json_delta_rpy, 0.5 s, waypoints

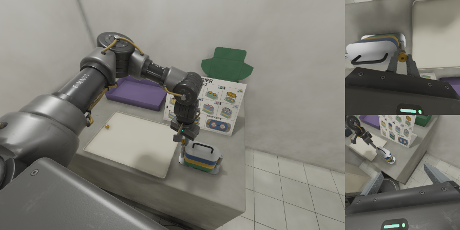R 433 -313 426, 45 55 -71, 77 -63 0, 110. L 477 147 152, 0 0 -100, 19 98 0, 22. Base. Camera 123 34 710, 62 29 -73, 43 -90 0

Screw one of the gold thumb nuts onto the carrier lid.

{"right": {"position": {"x": -0.3, "y": 0.1, "z": 0.3}}, "left": {"position": {"x": -0.4, "y": -0.5, "z": -7.3}, "grip": 0.15}, "base": {"forward": 0.0, "left": 0.1, "turn_left": 0.0}}
